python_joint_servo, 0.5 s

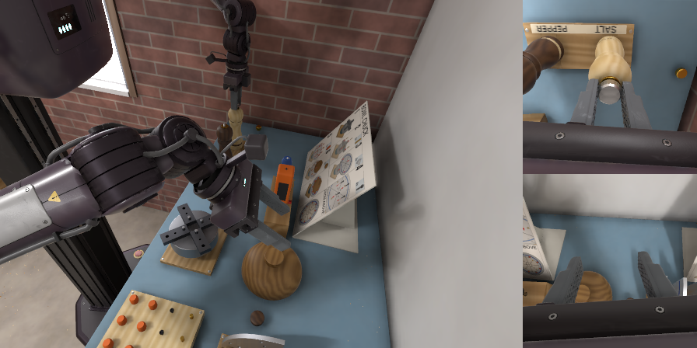R joints -2 40 -5 126 -44 -60 75, 524 -240 318, 74 0 -67, 0 -100 0, 60. L joints 90 76 -115 112 -66 -9 -70, 375 356 201, 0 0 -100, 25 97 0, 24. Torso joints 947. Base. Camera 481 -518 680, 1 74 -67, 100 6 8
right.servo_j([-0.034, 0.692, -0.081, 2.199, -0.773, -1.049, 1.317])
right.gripper.move(0.060)
left.servo_j([1.570, 1.325, -2.006, 1.956, -1.158, -0.162, -1.224])
left.gripper.move(0.024)
torso.move(0.947)
base.move(0.000, 0.000, 0.000)

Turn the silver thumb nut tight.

right.servo_j([-0.034, 0.691, -0.080, 2.200, -0.775, -1.050, 1.318])
left.servo_j([1.612, 1.311, -2.060, 1.954, -1.150, -0.158, -2.316])
left.gripper.move(0.018)
base.move(0.000, 0.000, -0.001)
